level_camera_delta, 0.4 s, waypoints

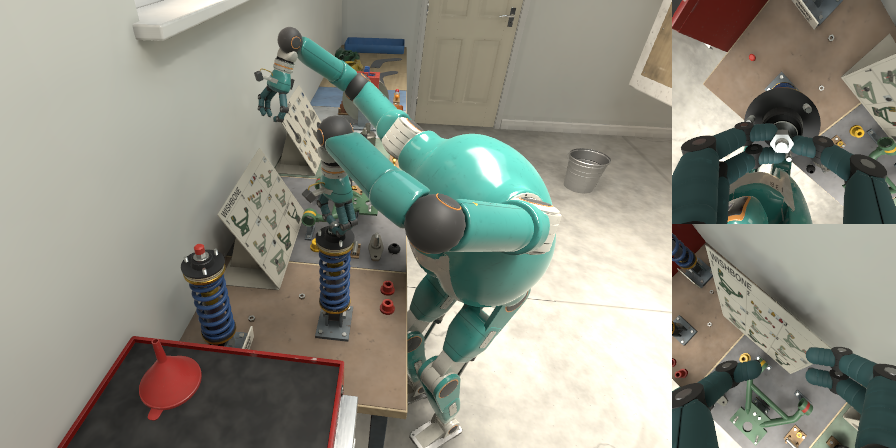R -202 486 1238, -30 93 -22, -59 0 81, 42, tips 0 -30 129, 12 29 130, -12 29 130. L 1 572 781, 1 100 -1, -58 1 82, 7, tips 0 14 129, 12 -14 131, -12 -6 128. Base. Camera 895, 0 58 81, 100 0 0

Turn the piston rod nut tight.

R499500498500500500501t500499500i500501499m500501499 L496501495500604500493t500493496i500513493m500500500 B500500500
